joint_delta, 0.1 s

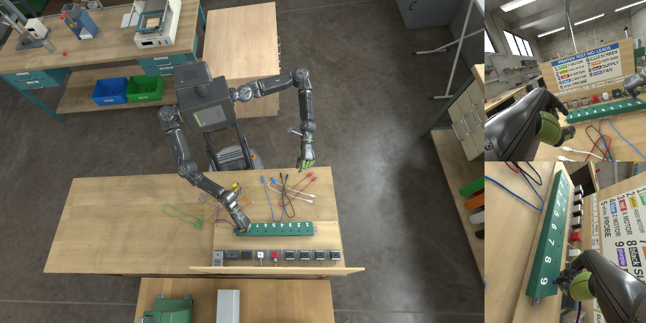R joints 66 -1 -60 49 28 -58 -9, 687 2 77, 32 -38 -87, 69 72 -6, 0, tips 13 42 123, 24 47 124, 5 55 126, -10 43 56, -22 42 51. L joints 51 94 -61 107 129 -12 -18, 501 385 227, 43 -45 -78, -88 0 -48, 13, tips 16 -27 125, 16 -67 126, 7 -43 74, -10 -40 66, -22 -39 59. Torso joints 465. Base. Camera 1019 145 1492, -46 -3 -89, 23 96 -15

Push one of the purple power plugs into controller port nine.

R503498501495502499497500t504521491i497493496m500487493r500500500l500500500 L500501500501500500500501t500500500i500500500m500500500l500500500 B500500500
